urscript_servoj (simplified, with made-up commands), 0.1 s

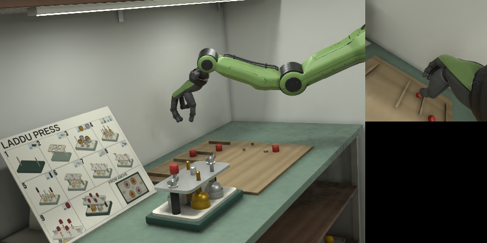R joints 55 32 55 -82 30, 650 -524 164, -1 0 -100, 61 -79 0, 32, tips 15 23 124, 24 70 125, 6 71 125, -10 40 66. Torso joints 730. Base. Camera 1189 1132 521, -30 -93 -21, -94 32 -10
servoj([0.9625, 0.5624, 0.9594, -1.4269, 0.5267])
rq_move(170)
set_thumb([0.015, 0.023, 0.124])
set_index([0.024, 0.070, 0.125])
set_middle([0.006, 0.071, 0.125])
set_ring([-0.010, 0.040, 0.066])
set_torso([0.730])
set_base([0.000, 0.000, 0.0000])

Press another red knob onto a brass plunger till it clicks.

servoj([0.9251, 0.6037, 0.9571, -1.4231, 0.5992])
set_middle([0.005, 0.070, 0.125])
set_base([0.000, 0.000, -0.0002])
